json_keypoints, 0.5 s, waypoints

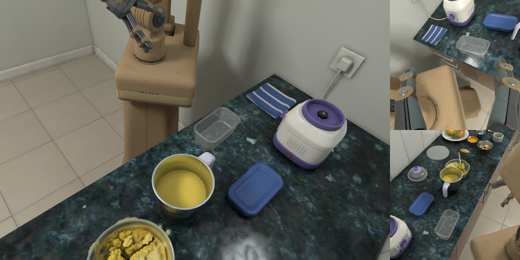R 248 46 307, 1 81 -59, 95 -19 -24, 106, tips 0 -63 122, 10 62 123, -10 62 123. Camera 848 130 614, -66 7 -75, -3 99 13
{"arm": {"points": [246.3, -50.9, 377.2, 188.1, 58.2, 321.8, 308.2, 34.5, 292.1], "thumb": [0.0, -63.4, 122.3], "index": [9.7, 62.4, 123.3], "middle": [-9.7, 62.4, 123.3]}}

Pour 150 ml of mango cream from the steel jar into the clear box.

{"arm": {"points": [274.8, -17.8, 373.6, 238.6, 83.9, 291.6, 353.7, 35.0, 276.9]}}
